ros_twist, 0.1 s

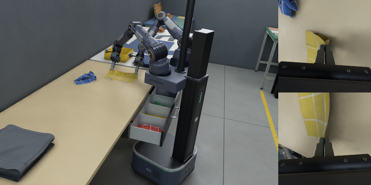R 354 37 844, -20 52 -83, 29 -78 -56, 2. L 552 112 844, -20 52 -83, 29 -78 -56, 2. Base. Camera -880 1708 1633, 52 -74 -42, -79 -61 8

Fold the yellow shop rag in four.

right_twist: {linear: {x: 0.015, y: -0.047, z: -0.030}, angular: {x: 0.27, y: 0.05, z: 0.00}}
right_gripper: {position: 0.000}
left_twist: {linear: {x: 0.014, y: -0.042, z: -0.040}, angular: {x: 0.19, y: 0.03, z: 0.01}}
left_gripper: {position: 0.000}
cmd_vel: {linear: {x: 0.000, y: 0.000}, angular: {z: 0.00}}
